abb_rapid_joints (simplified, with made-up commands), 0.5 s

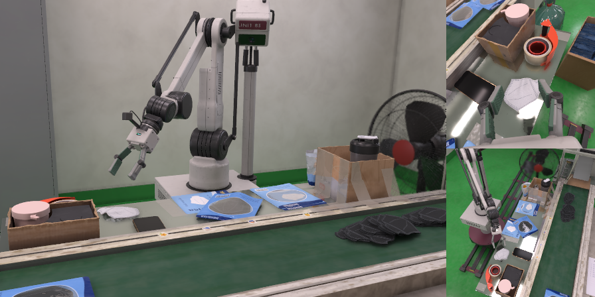R joints 43 -2 126 -13 45 -162, 439 -434 119, 41 -60 -69, -83 -56 0, 69. Torso joints 61. Camera 1801 -676 536, -90 37 -24, 38 92 2
MoveAbsJ [42.9,-2.0,125.8,-13.0,45.3,-161.8], v10, fine, tool0;
g_MoveTo 68.7;
Set_torso [60.7];

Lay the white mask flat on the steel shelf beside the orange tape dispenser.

Stop;
